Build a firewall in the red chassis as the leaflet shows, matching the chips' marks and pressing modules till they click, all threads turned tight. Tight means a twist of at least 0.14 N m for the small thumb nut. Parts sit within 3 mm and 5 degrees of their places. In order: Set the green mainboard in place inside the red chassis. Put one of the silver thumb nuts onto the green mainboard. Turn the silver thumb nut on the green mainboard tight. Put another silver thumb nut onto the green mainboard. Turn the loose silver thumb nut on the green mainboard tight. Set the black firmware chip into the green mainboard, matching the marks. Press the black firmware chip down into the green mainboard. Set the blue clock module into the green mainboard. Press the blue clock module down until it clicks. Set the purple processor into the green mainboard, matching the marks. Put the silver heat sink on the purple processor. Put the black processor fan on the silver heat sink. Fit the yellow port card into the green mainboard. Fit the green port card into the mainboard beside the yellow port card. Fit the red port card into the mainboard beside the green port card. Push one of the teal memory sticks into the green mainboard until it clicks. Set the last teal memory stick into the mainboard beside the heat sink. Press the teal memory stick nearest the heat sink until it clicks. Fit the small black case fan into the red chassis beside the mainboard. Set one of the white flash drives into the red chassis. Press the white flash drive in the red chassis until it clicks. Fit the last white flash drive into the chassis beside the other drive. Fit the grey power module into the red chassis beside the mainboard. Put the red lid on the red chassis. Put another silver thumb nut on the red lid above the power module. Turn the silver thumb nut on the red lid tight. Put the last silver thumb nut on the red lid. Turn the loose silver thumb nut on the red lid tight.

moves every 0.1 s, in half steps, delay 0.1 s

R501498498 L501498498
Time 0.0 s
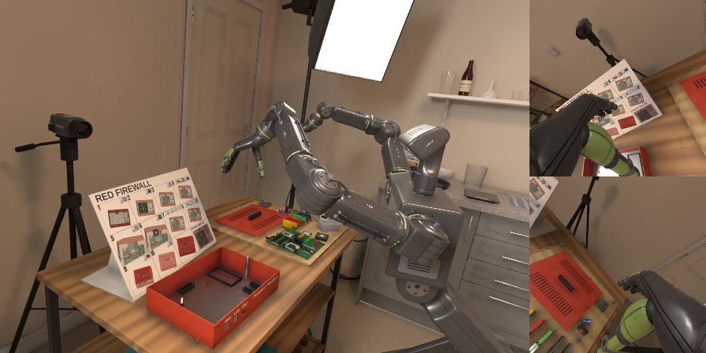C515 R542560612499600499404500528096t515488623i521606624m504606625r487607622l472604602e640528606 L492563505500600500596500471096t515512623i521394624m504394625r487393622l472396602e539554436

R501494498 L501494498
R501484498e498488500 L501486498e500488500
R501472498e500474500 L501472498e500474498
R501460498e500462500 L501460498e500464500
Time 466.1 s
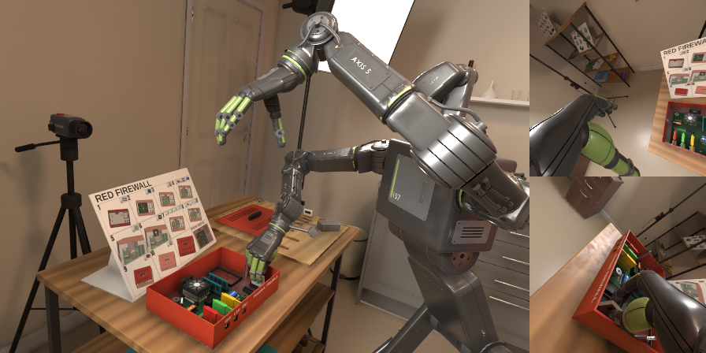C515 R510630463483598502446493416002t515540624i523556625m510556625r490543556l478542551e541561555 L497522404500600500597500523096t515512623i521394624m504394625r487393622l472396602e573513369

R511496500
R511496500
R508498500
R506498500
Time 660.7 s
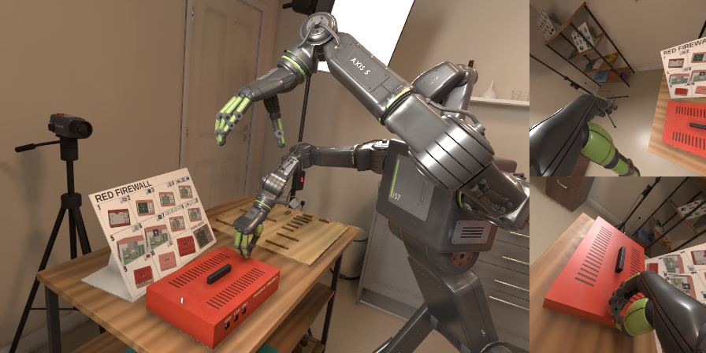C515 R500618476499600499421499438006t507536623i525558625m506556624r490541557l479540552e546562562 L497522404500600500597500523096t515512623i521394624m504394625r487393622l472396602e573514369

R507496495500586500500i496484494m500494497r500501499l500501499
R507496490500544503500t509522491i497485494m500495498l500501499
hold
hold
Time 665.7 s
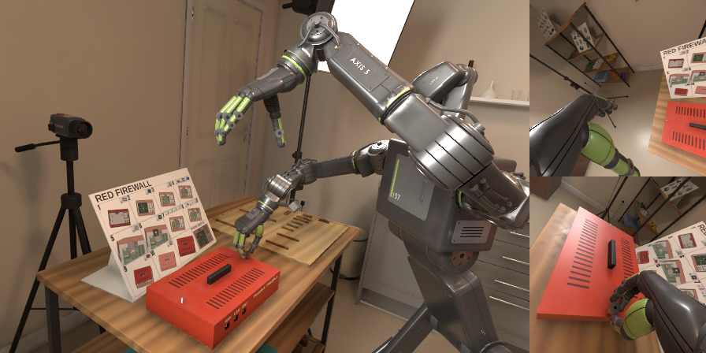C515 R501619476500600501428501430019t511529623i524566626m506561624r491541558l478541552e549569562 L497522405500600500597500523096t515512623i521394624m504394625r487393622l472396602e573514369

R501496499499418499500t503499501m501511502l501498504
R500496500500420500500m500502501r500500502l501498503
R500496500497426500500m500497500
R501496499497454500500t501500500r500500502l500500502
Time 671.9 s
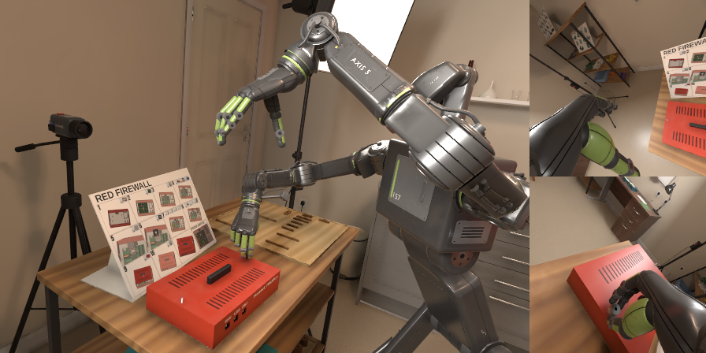C515 R501618475499600500487499401014t515531624i524560625m506560625r490540566l479540559e548574558 L497522404500600500597500523096t515512623i521394624m504394625r487393622l472396602e573514369

hold
R501498499501518499500t502518494i498490496m499492496r500500497
R504498498501554499500m499492497r500500497l501501498e515510514
R504496498500582500500l501501498e529540507
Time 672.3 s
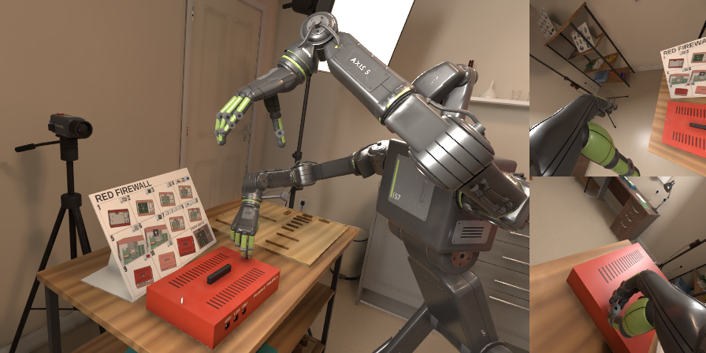C515 R501618475501600500477501403011t514533624i524559625m506558624r490540563l479540556e550575560 L497522404500600500597500523096t515512623i521394624m504394625r487393622l472396602e573514369

R503496497501596501500t505519494i498490497r500500497l501501498e537576480
R501496499501604501500t508520494m500491496r500500497l500500498e531582458
R500496500501610501500t510522492i498489497m500489495l500500498
R500496500500608503500t511524491i498488496m499487494r500501497l500500498
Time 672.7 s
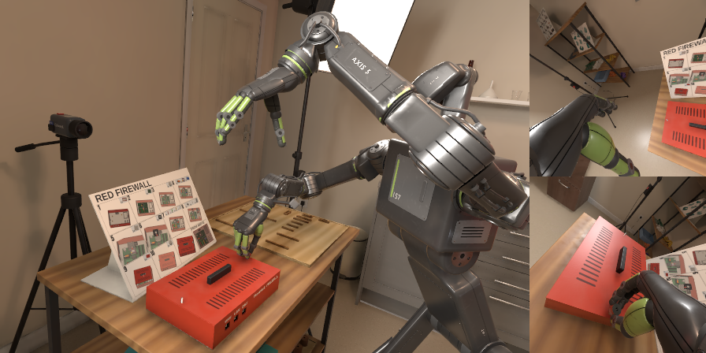C515 R501618475501600500418501442010t509534624i524558625m506560625r490540559l479541553e556590553 L498522404500600500597500523096t515512623i521394624m504394625r487393622l472396602e573514369

R500496500500572503500i497488495l500501498
R503496497500528500500t513523491i496486494m499491496
Rt515523491m500493496r500501499
hold
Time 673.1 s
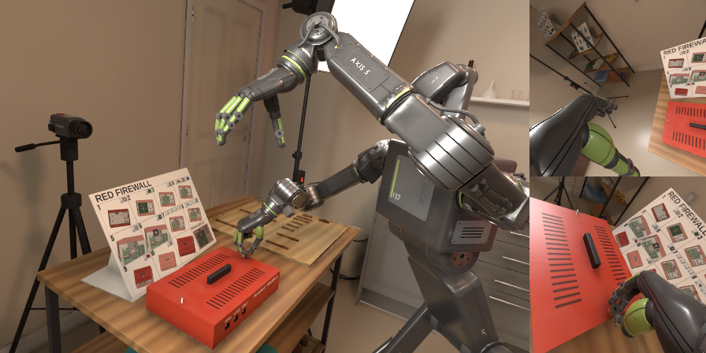C515 R500618476500600500402500482006t507536623i524559625m505555623r490541557l478542551e556593548 L497522404500600500597500523096t515512623i521394624m504394625r487393622l472396602e573514369

Rt513518493i498488495m500497498
Rt504507498i499495498m500501500
Rt498499500i501500500m500503502r500499500
Rt499497500i500502500m500505502
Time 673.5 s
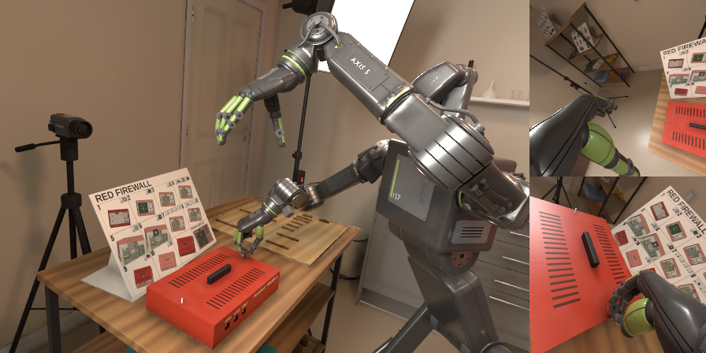C515 R501618476500600500402500482007t508535623i524560626m505553622r490541557l478542551e556593548 L497522405500600500597500523096t515512623i521394624m504394625r487393622l472396602e573514369

Rt500495500i500504500m500507501
Rt504493501i499506500m500511502r500500503l500499501
Rt507493501m501511502r500499504l500498505
Rt507495501i500502500m501506502r500500507l500499504
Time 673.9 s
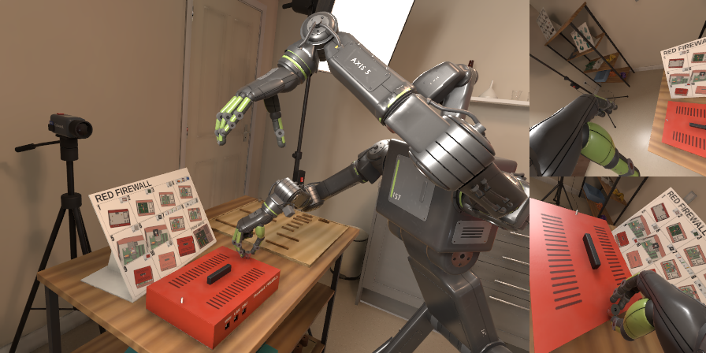C515 R501618475500600500402500482022t511528624i524566626m505564624r491540559l478540553e556593547 L497522404500600500597500523096t515512623i521394624m504394625r487393622l472396602e573514369

R501496501t504499501l500499503
R501480501l501498503
R503462500r500500502l501499503
R503468500r500500502
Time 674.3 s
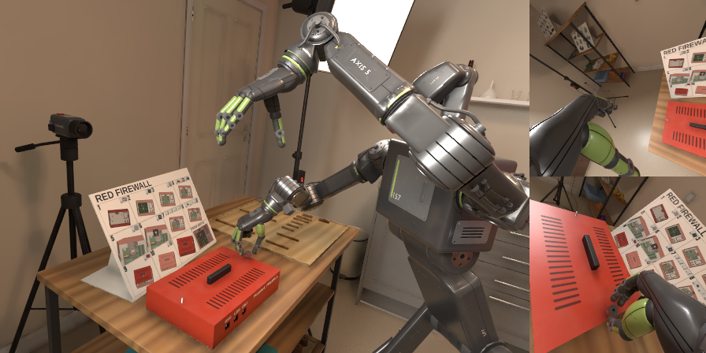C515 R501614476500600500402500482024t514527625i524566626m506566626r491540564l479538557e554592547 L497522404500600500597500523096t515512623i521394624m504394625r487393622l472396602e573514369

R503486500
Rl500500501
Rl500500501
Rl500500501
R501498499e490484507
Re481466518
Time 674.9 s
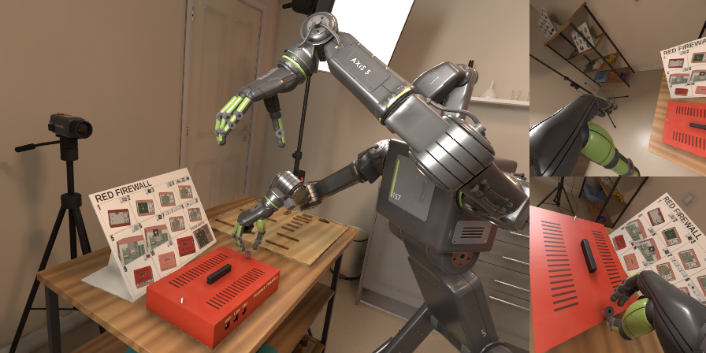C515 R501613475500600500402500481024t514527625i524566626m506566626r491540566l479539559e553590547 L497522404500600500597500523096t515512623i521394624m504394625r487393622l472396602e573514369

Re478458521
Re478458521
Re484466515
hold
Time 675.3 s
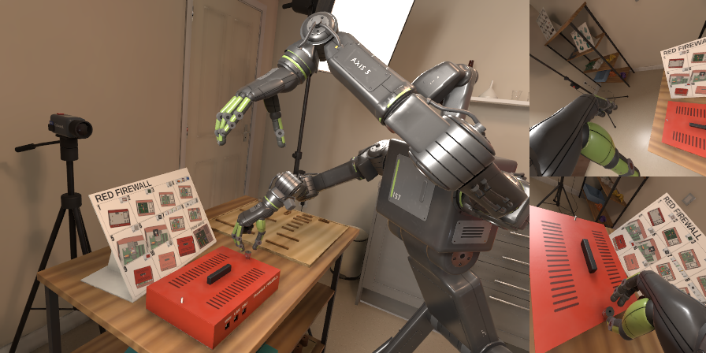C515 R501613475500600500402500482024t514527625i524566626m506566626r491540566l479539559e549582552 L497522404500600500597500523096t515512623i521394624m504394625r487393622l472396602e573514369

hold
hold
hold
R503478514500502500500t501497500i500503500m500504500
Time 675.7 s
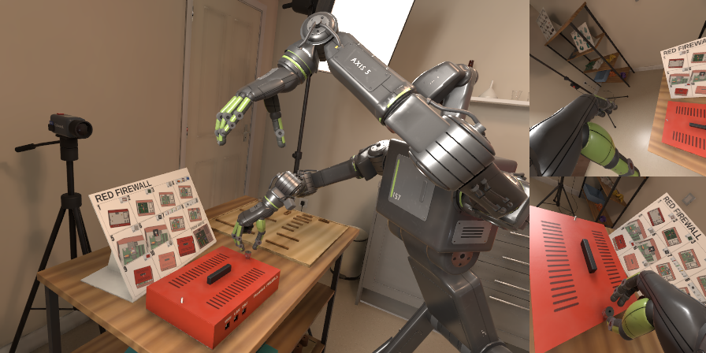C515 R501613475500600500402500482024t514527625i524566626m506566626r491540566l479539559e549582552 L497522404500600500597500523096t515512623i521394624m504394625r487393622l472396602e573514369

R504460531500506500500
R504460561501512501500m500503500
R505468589500520503500
R508480610499524501500
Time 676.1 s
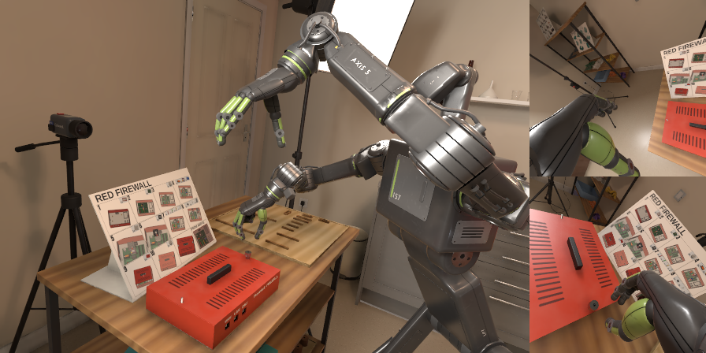C515 R501606488499600500400499491030t515524625i524569626m506570626r491540566l479539559e552577561 L497522404500600500597500523096t515512623i521394624m504394625r487393622l472396602e573514369

R509490620500526500500e553462584
R509496623500528500500e559456581
R507496623501530501500e563452577
R508498621501530501500e564442569
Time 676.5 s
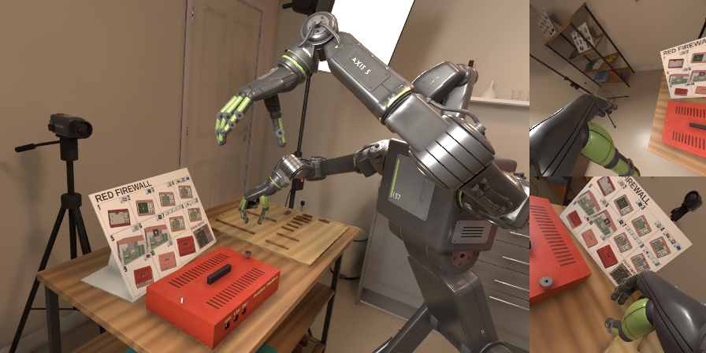C515 R502605515499600500401499512030t515524625i524569626m506570626r491540566l479539559e565568579 L497522405500600500597500523096t515512623i521394624m504394625r487393622l472396602e573514369

R508496621501530501500
R508496621501530501500
R508498621501530501500
R508498621501530501500
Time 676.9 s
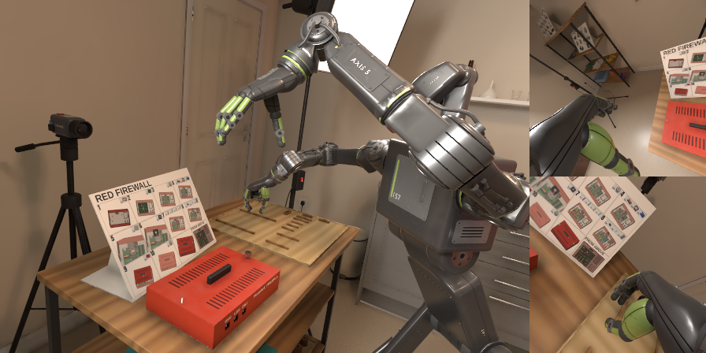C515 R504605541498600501406497534030t515524625i524569626m506570626r491540566l479539559e579552591 L497522405500600500597500523096t515512623i521394624m504394625r487393622l472396602e573514369

R509496623501528501500
R508496621501526501500
R508496621501526501500
R508498621501526501500
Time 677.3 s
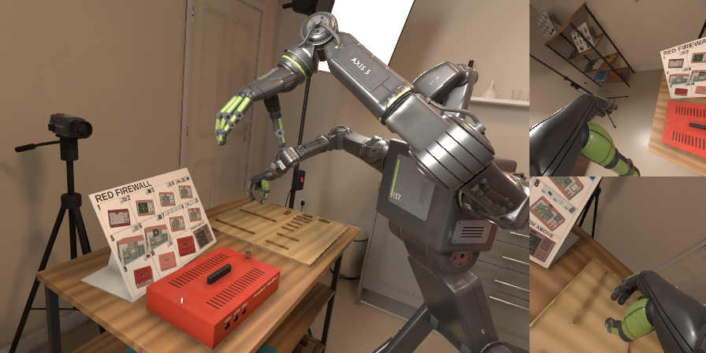C515 R505604568497600502415496552030t515524625i524569626m506570626r491540566l479539559e590534595 L497522405500600500597500523096t515512623i521394624m504394625r487393622l472396602e573514369

R508498621501524501500
R509496623501522501500
R511496621501520501500
R509496620501520501500
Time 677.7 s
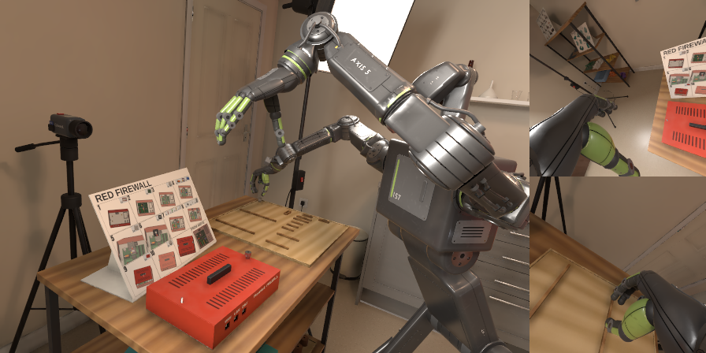C515 R506605595497600503425496566030t515524625i524569626m506570626r491540566l479539559e595525594 L497522405500600500597500523096t515512623i521394624m504394625r487393622l472396602e573514369

R508496621501518501500
R508496621503516503500
R508498621503516503500
R509500620501514501500
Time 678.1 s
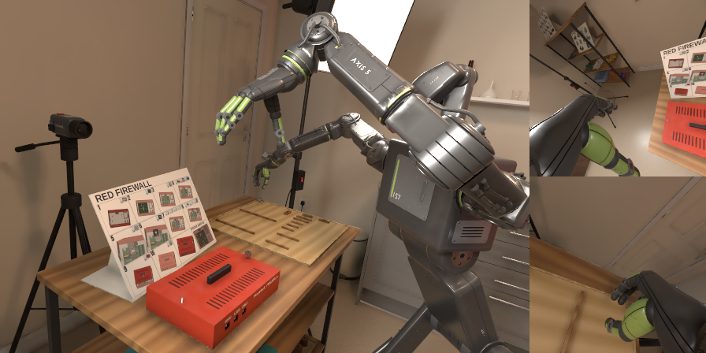C515 R508605622496600504434494575030t515524625i524569626m506570626r491540566l479539559e595524594 L497522405500600500597500523096t515512623i521394624m504394625r487393622l472396602e573514369

R508504619501512501500
R508522613504512501500
R508544600503510500500
R507562575501508501500
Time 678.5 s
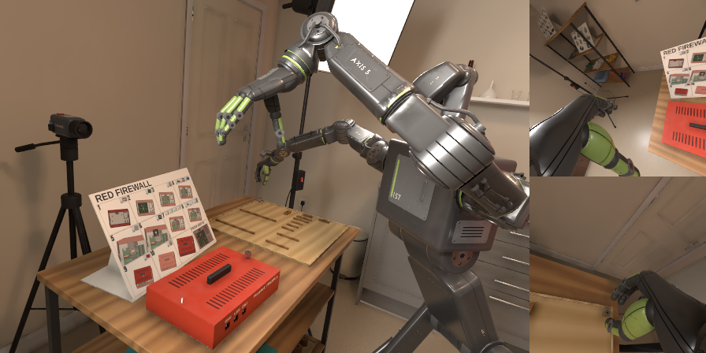C515 R509610647496600505441494580030t515524625i524569626m506570626r491540566l479539559e590534595 L497522404500600500597500523096t515512623i521394624m504394625r487393622l472396602e573514369

R505568551
R504562525503502500500
R503550508
R503528500
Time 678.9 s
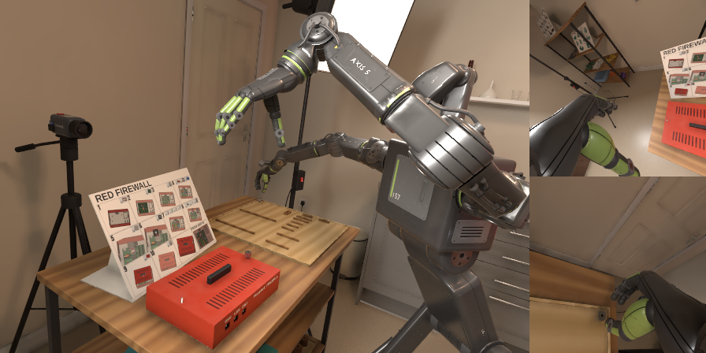C515 R509624655496600505442493581030t515524625i524569626m506570626r491540566l479539559e585547593 L497522405500600500597500523096t515512623i521394624m504394625r487393622l472396602e573514369

hold
hold
hold
hold
R501496496
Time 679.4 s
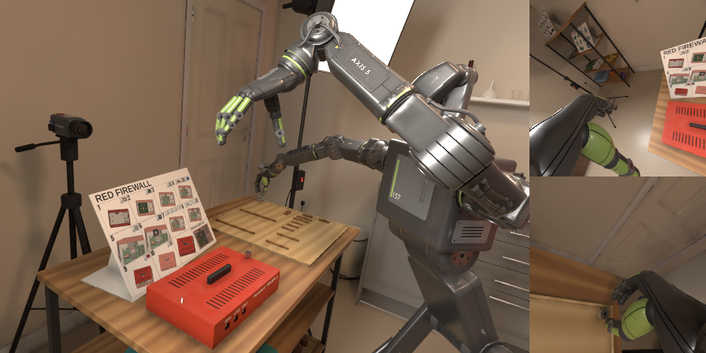C515 R509625655496600506442493581030t515524625i524569626m506570626r491540566l479539559e585548593 L497522404500600500597500523096t515512623i521394624m504394625r487393622l472396602e573514369

R503494494
hold
hold
hold
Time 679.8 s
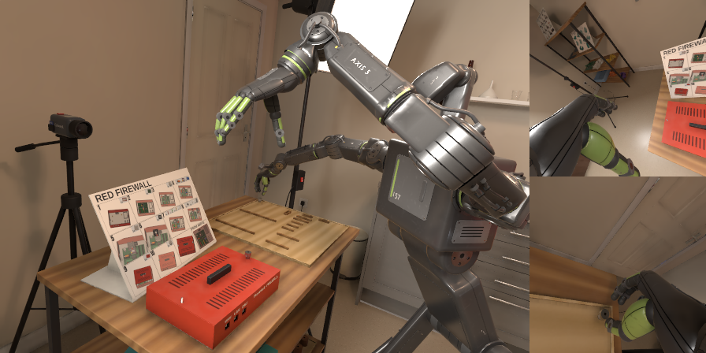C515 R509625655496600506442493581030t515524625i524569626m506570626r491540566l479539559e585547593 L497522404500600500597500523096t515512623i521394624m504394625r487393622l472396602e573514369

R501508496499500501500
R500522494
R501528496
R503528497
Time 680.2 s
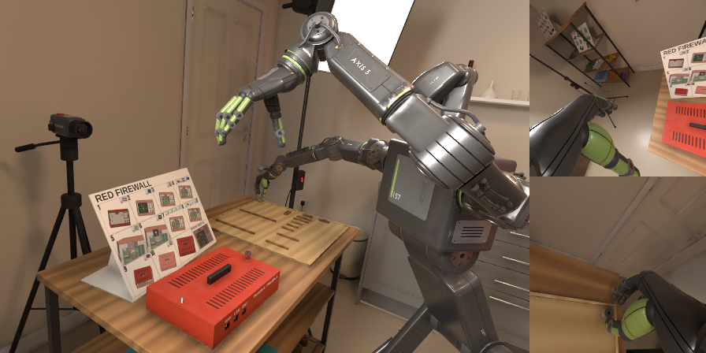C515 R509629654495600505442493582030t515524625i524569626m506570626r491540566l479539559e584550593 L497522404500600500597500523096t515512623i521394624m504394625r487393622l472396602e573514369

R504526498
R503522497
R503510497
hold
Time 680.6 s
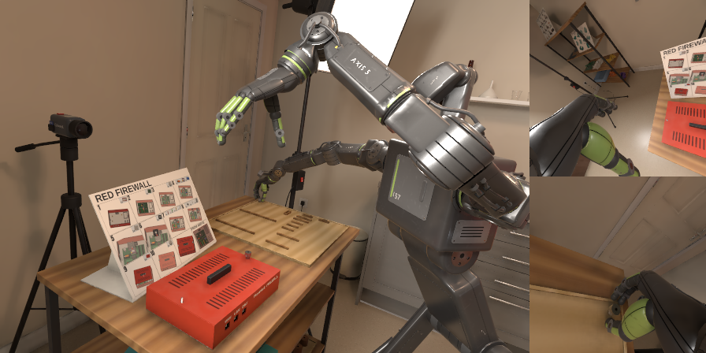C515 R509634654495600505442493581030t515524625i524569626m506570626r491540566l479539559e582554592 L497522405500600500597500523096t515512623i521394624m504394625r487393622l472396602e573514369

R504496498
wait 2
R504496498500502500500
hold
R503494500
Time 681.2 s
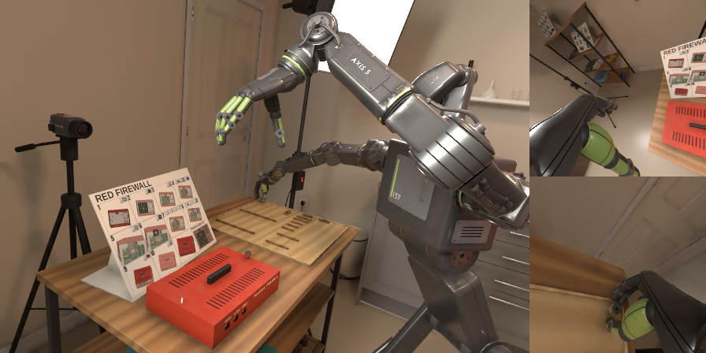C515 R509634654495600505443493582030t515524625i524569626m506570626r491540566l479539559e582554592 L497522404500600500597500523096t515512623i521394624m504394625r487393622l472396602e573514369

hold
R503496497
hold
hold
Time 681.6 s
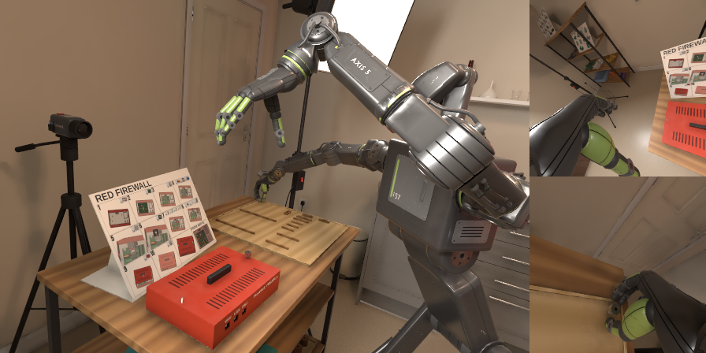C515 R509634654495600505443493582030t515524625i524569626m506570626r491540566l479539559e582554592 L497522404500600500597500523096t515512623i521394624m504394625r487393622l472396602e573514369

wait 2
Rt500507500i500494500m500494500
hold
Rt500507500i500494500m500494500
Rt500506500i500493500m500494500
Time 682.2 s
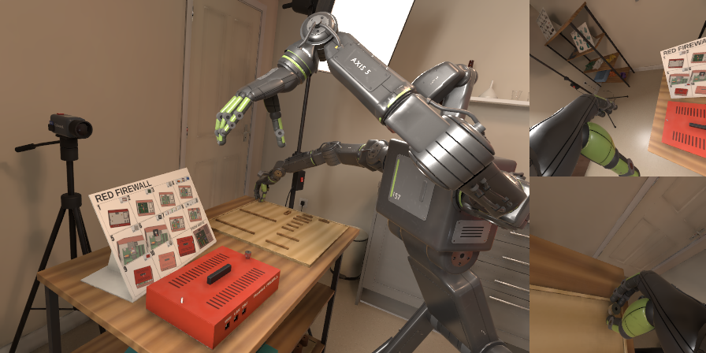C515 R509634654495600505443493582018t515531625i524563626m506564626r491540566l479539559e582554592 L497522405500600500597500523096t515512623i521394624m504394625r487393622l472396602e573514369

Rt500505500i500494500m500494500
Rt500501500i500493500m500494500
Rt500506498i499496499m500498499
Rt501514495i498494497m500495497r499500498l500501498
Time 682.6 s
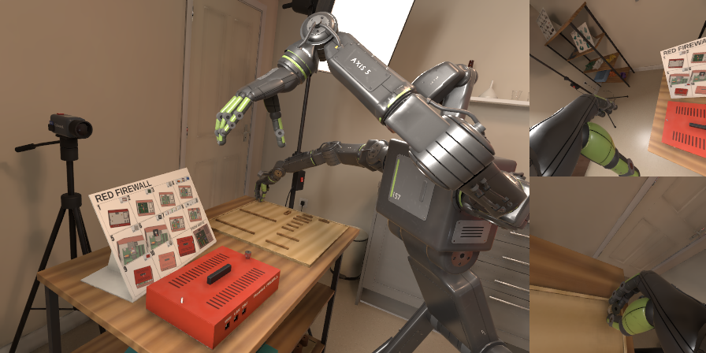C515 R509634654495600505443493582014t515531625i525559627m506560626r491540566l479539559e582554592 L497522404500600500597500523096t515512623i521394624m504394625r487393622l472396602e573514369

Rt502523492i498492496m500493496r500500497l501500497
Rt502522492i498490496m499491496
R504494498i498489496m499490495r500500497l501500498
R504492498r500500497l500500498
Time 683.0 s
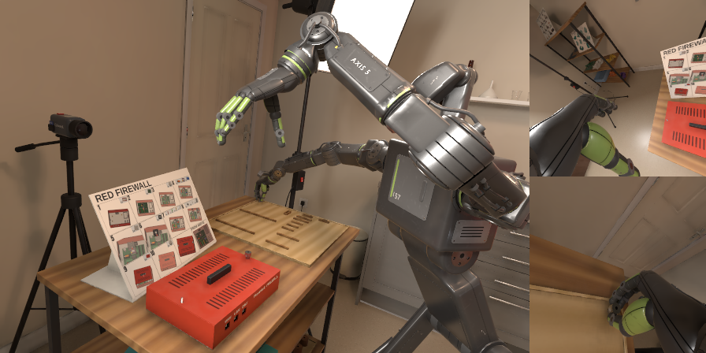C515 R509634654495600505443493582011t515534624i524560626m506560626r491540563l479539556e582554592 L497522405500600500597500523096t515512623i521394624m504394625r487393622l472396602e573514369

R503488497l500500498
R503484497m500491496r500500497l500500498
R503474497
R503464497r500501497l500501498
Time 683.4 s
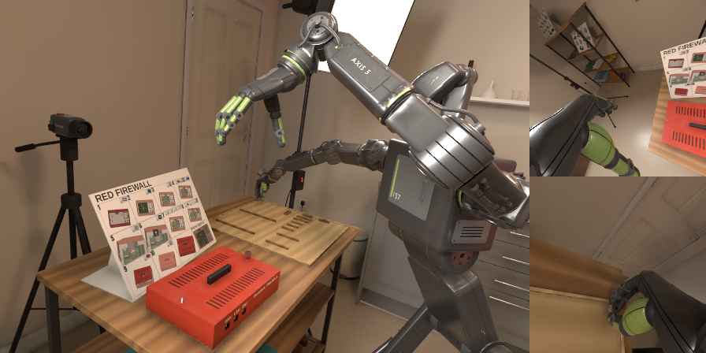C515 R509631654495600505443493582011t515534624i524560626m506560625r491540559l479539554e583552592 L497522405500600500597500523096t515512623i521394624m504394625r487393622l472396602e573514369

R503458497
R503458497
R503466497r499501498l500501499
R503480497
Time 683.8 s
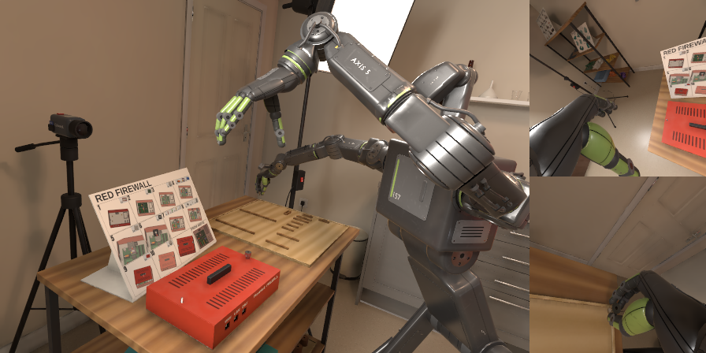C515 R509623654495600505443493582011t515534624i524560626m506560625r490541557l479540552e585546594 L497522404500600500597500523096t515512623i521394624m504394625r487393622l472396602e573514369

R503494497
hold
Ri498489496r500502499l500501499
R503488497
R503476497
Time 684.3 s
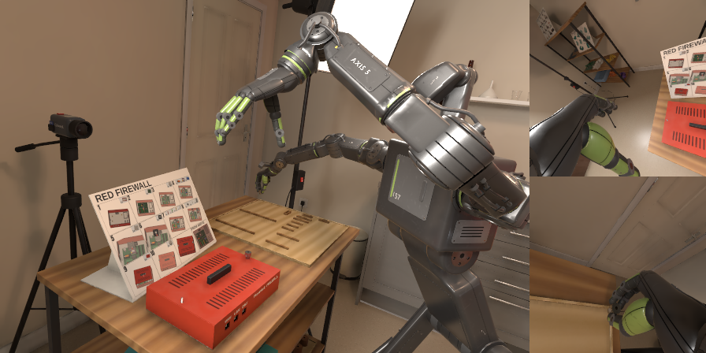C515 R509623654495600505443493582011t515534624i525559626m506560625r490542556l478542551e585546594 L497522405500600500597500523096t515512623i521394624m504394625r487393622l472396602e573514369

R503474500
R503486497
hold
hold
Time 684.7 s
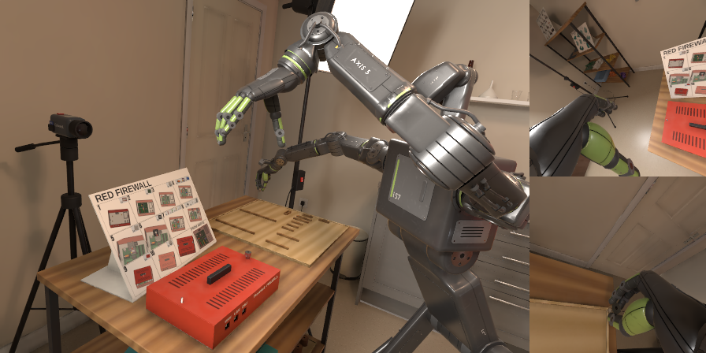C515 R509620654495600505443493582011t515534624i525559626m506560625r490543556l478542551e586544594 L497522404500600500597500523096t515512623i521394624m504394625r487393622l472396602e573514369

hold
B503503500
B511510500
R501494496 B521521500
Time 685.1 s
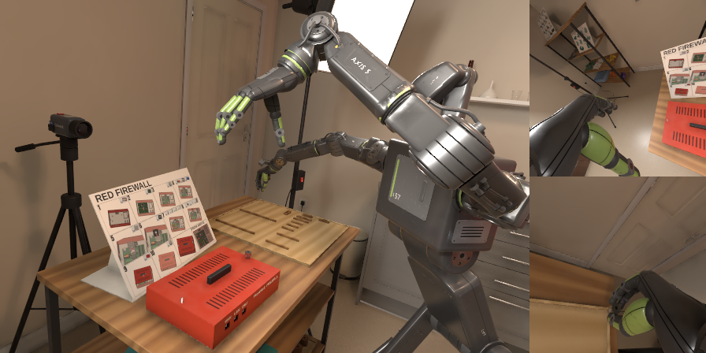C515 R509620653495600505443493582011t515534624i525559626m506560625r490543556l478542551e585544592 L497521404499600499597501523096t515512623i521394624m504394625r487393622l472396602e571514367

B531530500
B538537500
B541539500
B538537500
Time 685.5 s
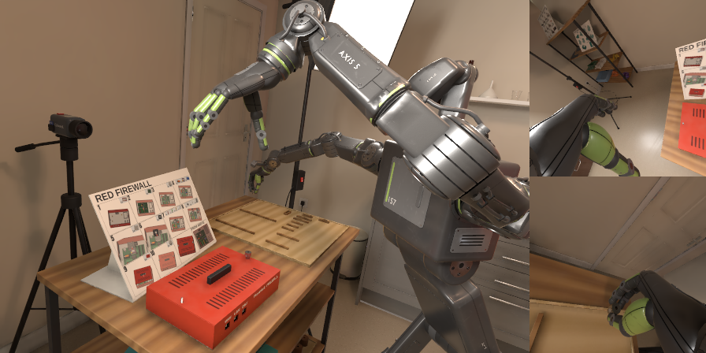C515 R496619634495600505443493582011t515534624i525559626m506560625r490543556l478542551e574543574 L484522383500600500597500523096t515512623i521394624m504394625r487393622l472396602e560514348

B532531500
B523522500
B512512500
hold
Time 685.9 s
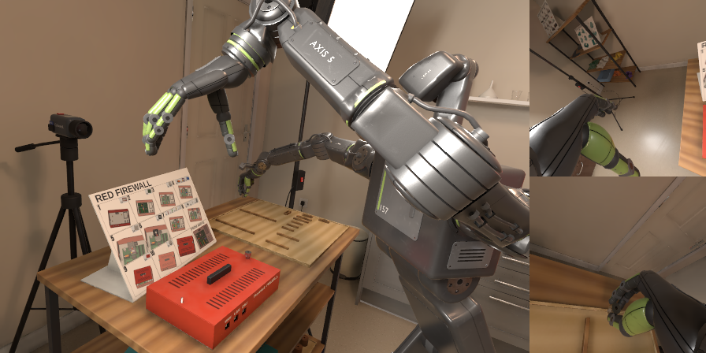C515 R488619621496600505443493582011t515534624i525559626m506560625r490543556l478542551e566544562 L476522371500600500597500523096t515512623i521394624m504394625r487393622l472396602e552514336

hold
hold
Rt503521493i497488496
hold
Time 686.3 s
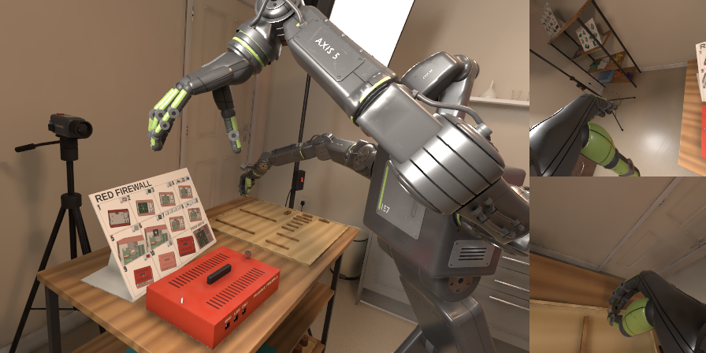C515 R489620623495600505443493582011t515534624i525559626m506560625r490543556l478542551e566544562 L478521373500600500597501523096t515512623i521394624m504394625r487393622l472396602e552514337

hold
hold
hold
hold
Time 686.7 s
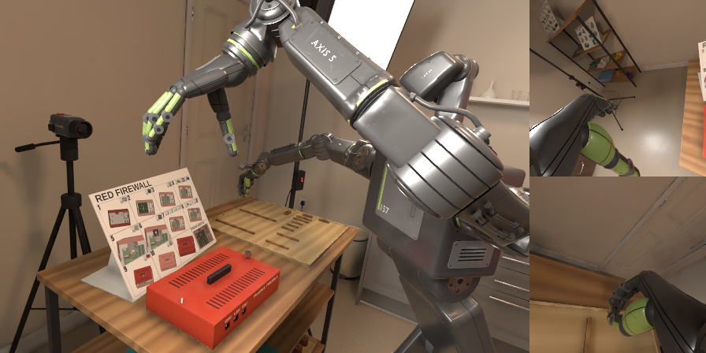C515 R489619622495600505443493582011t516534625i524559626m506560625r490543556l478542551e566544562 L477522372500600500597500523096t515512623i521394624m504394625r487393622l472396602e552514336

R503492497
R501472490
R501448482500498500500
R498432458500494500500
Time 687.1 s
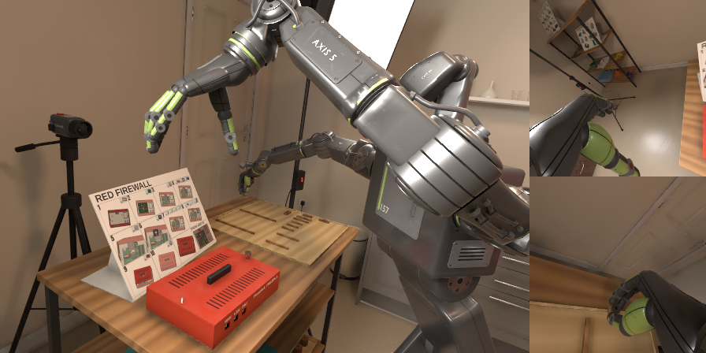C515 R489614621495600505443493582011t516534625i524559626m506560625r490543556l478542551e567539562 L477522372500600500597500523096t515512623i521394624m504394625r487393622l472396602e552514336

R496430431500490500500 L504498496
R493444407500486500500
R490464387499482501500
R488482377499480501500
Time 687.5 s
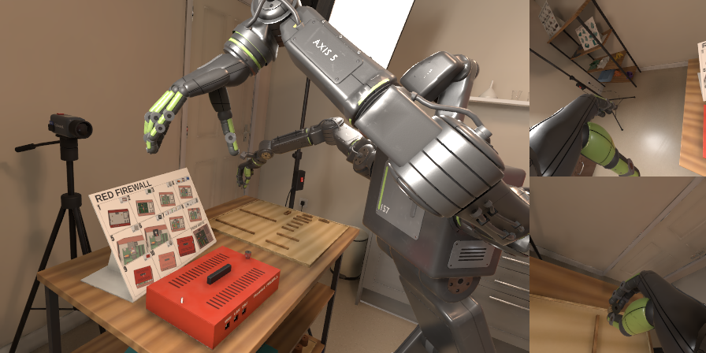C515 R486603602494600505435492575011t516534625i524559626m506560625r490543556l478542551e573525562 L477522372500600500597500523096t515512623i521394624m504394625r487393622l472396602e552514336

R489494376500478500500
R488498375497476500500
R488498375497476500500
R489496376499476501500
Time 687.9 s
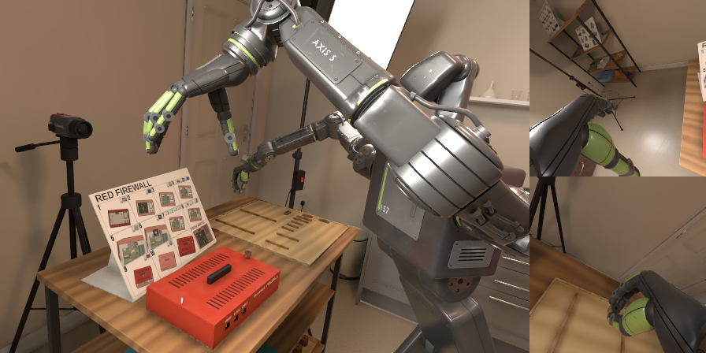C515 R483602575493600504423492563011t516534625i524559626m506560625r490543556l478542551e575522561 L477522372500600500597500523096t515512623i521394624m504394625r487393622l472396602e552514337

R489498376500474500500
R488498375500472500500
R488498375499470501500
R488498377497470500500
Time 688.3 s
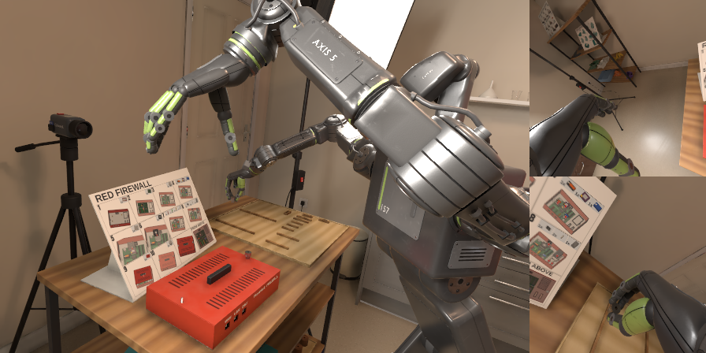C515 R480602548492600503412492546011t516534625i524559626m506560625r490543556l478542551e573527562 L477522372500600500597500523096t515512623i521394624m504394625r487393622l472396602e552514337

R489498379499470499500
R489498376500468500500
R488498375499468501500
R488498377499468501500
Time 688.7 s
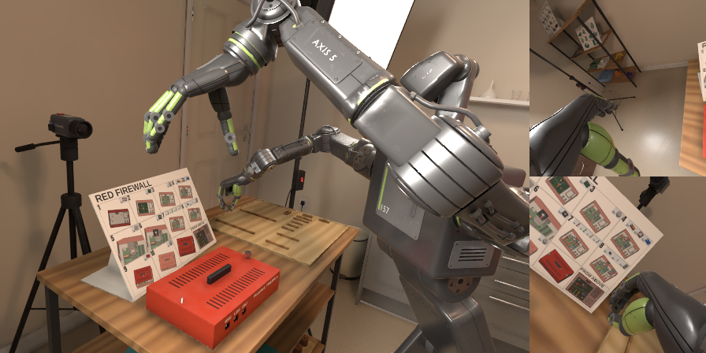C515 R477602521492600500403492525011t516534625i524559626m506560625r490543556l478542551e565541562 L477522372500600500597500523096t515512623i521394624m504394625r487393622l472396602e552514337

R488496377499466501500
R488496377499466501500
R489498376499466501500
R489498376500466500500e435572446
